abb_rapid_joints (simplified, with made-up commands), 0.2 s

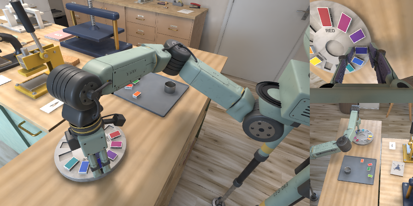R joints 5 110 -81 89 -70 99 -152, 613 358 40, 0 0 -100, -86 51 0, 44. Torso joints 570. Base. Camera 382 518 466, 32 -69 -64, -89 -46 5
MoveAbsJ [4.8,110.3,-80.9,88.8,-69.6,99.0,-151.9], v10, fine, tool0;
g_MoveTo 43.6;
Set_torso [569.5];
Set_base [0.0,0.0,0.0];

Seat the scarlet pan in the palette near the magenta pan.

MoveAbsJ [4.6,111.0,-80.2,88.0,-69.1,99.9,-152.1], v50, fine, tool0;
Set_base [0.0,0.1,0.0];
